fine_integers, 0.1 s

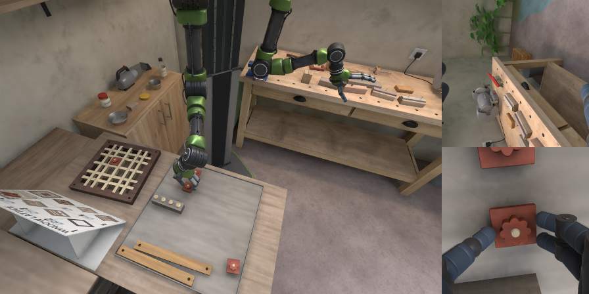R 341 -402 43, 6 5 -100, 75 66 8, 39, tips 0 -28 146, 12 27 147, -12 28 147. L 402 521 317, 66 62 -42, -31 -28 -91, 126, tips 0 75 145, 12 -74 147, -12 -74 147. Base. Camera 835 -545 882, -56 35 -75, 49 87 4
34053,-40169,4283,12848,28264,1126,3901,0,-2845,14572,1152,2745,14699,-1151,2786,14658,40226,52088,31673,-18699,8116,-5174,12610,0,7518,14543,1152,-7405,14655,-1151,-7405,14655,0,0,0

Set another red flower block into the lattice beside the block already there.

34085,-40217,4048,12840,28249,1124,3917,0,-2839,14576,1152,2770,14706,-1152,2777,14664,40225,52090,31670,-18699,8114,-5176,12610,0,7519,14542,1151,-7410,14652,-1152,-7410,14652,-7,-13,1
